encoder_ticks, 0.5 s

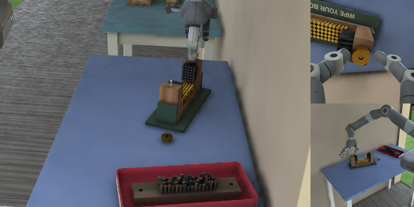R joints -2 58 24 70 -42 67 -64, 720 180 151, 0 0 -100, 28 96 0, 40, tips 0 -33 176, 30 125 157, 0 31 178, -30 123 159. Torso joints 851. Camera 414 -1291 729, 11 88 -46, 99 -11 4
2027,2706,2317,2843,1570,2809,1322,40,0,-33,176,30,125,157,0,31,178,-30,123,159,851

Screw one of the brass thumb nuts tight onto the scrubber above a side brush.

2093,2732,2439,2850,1435,2842,712,41,0,-33,176,30,124,157,0,31,178,-30,125,156,851
